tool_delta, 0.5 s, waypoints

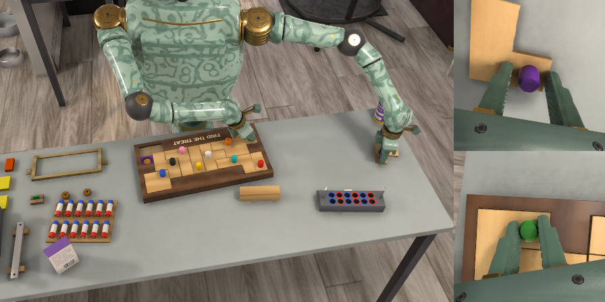R 96 1276 1164, 42 87 24, 50 0 -86, 20. L 578 1305 1095, 1 100 0, -18 0 -98, 37. Base. Camera 2195, 0 76 65, 100 -1 0

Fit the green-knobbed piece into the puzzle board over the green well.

R499500502500500500480 L500500500500499500500 B500500500
